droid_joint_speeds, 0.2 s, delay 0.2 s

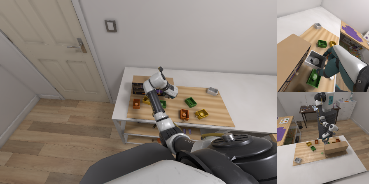R joints 18 5 86 -35 -107 106, 435 -378 129, 16 -7 -98, -40 -92 0, 30, tips 15 15 124, 15 76 126, 6 45 63, -10 43 56, -22 41 51. Torso joints 449. Base. Camera 64 -27 745, 59 -19 -78, -31 -95 0

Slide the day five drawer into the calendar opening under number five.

[0.10, 0.09, -0.05, 0.19, -0.12, -0.23, 0.85, 0.000, 0.000, 0.000, 0.000, 0.000, 0.000, 0.000, 0.000, 0.000, 0.000, 0.000, 0.000, 0.000, 0.000, 0.000, 0.000, 0.000, 0.000, 0.00]
